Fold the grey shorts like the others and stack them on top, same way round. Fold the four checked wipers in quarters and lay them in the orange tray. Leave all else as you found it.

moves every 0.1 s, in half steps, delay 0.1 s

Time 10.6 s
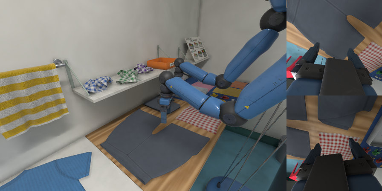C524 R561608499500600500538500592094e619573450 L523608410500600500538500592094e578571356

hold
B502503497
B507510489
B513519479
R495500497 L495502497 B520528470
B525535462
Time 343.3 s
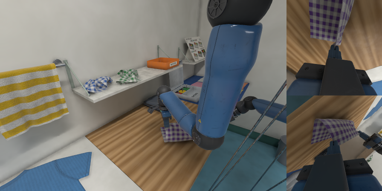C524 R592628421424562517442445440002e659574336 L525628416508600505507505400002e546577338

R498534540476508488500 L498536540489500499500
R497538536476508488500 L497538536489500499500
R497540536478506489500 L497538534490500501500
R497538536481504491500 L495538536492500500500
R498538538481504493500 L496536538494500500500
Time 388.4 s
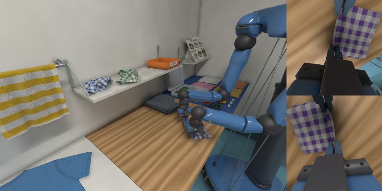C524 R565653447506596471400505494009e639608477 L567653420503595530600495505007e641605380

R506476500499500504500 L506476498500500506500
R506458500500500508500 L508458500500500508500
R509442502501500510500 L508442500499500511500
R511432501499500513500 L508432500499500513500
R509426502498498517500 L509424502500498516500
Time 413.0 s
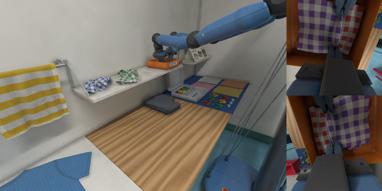C524 R552560554480595478426500567008e630511522 L535561534520596521574499433006e574510460

R498470501511500511500 L498468501511500511500
R499468502514500515500 L497466503514500513500
R497468503514500515500 L495468503514500515500
R495470505514500515500 L495470505512500515500
R493476506512500513500 L495476505512500513500
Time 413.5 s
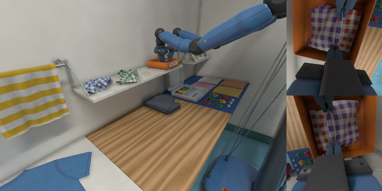C524 R552551555468594490427482566007e634521518 L534551535507594533573518434006e578521456

R495482505509500510500 L495482503509500510500
R497486503 L497488503506500507500
R498492501503500503500 L499492502
hold
hold
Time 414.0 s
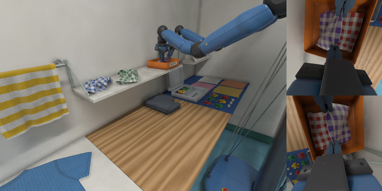C524 R551547556461592496429473565007e635523517 L533547536501592539571527435006e579523455

hold
hold
hold
R497496503502500501500 L497496503503500503500
R492492508503500505500 L491492506505500505500
R487488514506500509500 L487488512508500508500
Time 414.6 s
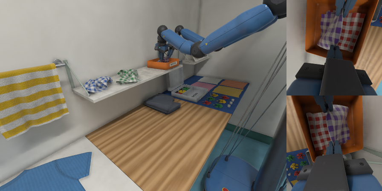C524 R550547556460592497429471564007e635523517 L532547537499592540571529436006e579523455

R480484520511500511500 L478484518511500511500
R472476526514500515500 L472478526515500517500
R467472530517500518500 L465470530518500520500
R465468532520500520500 L463468533518500520500
R464466535518502520500 L463466533518500520500
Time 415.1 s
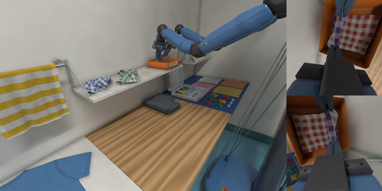C524 R543541563448585508434454559006e635522518 L524541543487585551566546440006e578522456

R464466535518502520500 L465466532518500520500
R465466532517500518500 L465466532517500518500
R472460526517500518500 L470460527517500518500
R479452520518500520500 L479450520518500520500
R485448514517500518500 L487446514517500518500
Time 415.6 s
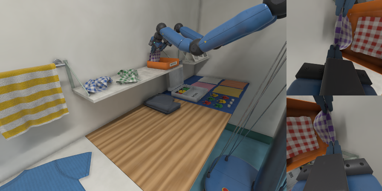C524 R533531572434572521444434551006e633520519 L515531552473572564555566449006e577519457

R492446508515500517500 L492446508514500515500
R497452503512500513500 L495454503511500511500
R499464502509500510500 L498462501509500510500
R498476501 L498476501506500507500
R498486501503500503500 L498486501503500503500
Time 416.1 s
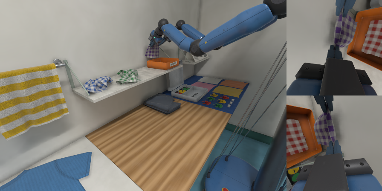C524 R531518574425560528453422542006e634521518 L513518554465560572546578458006e578520457

hold
hold
R502498499
hold
hold
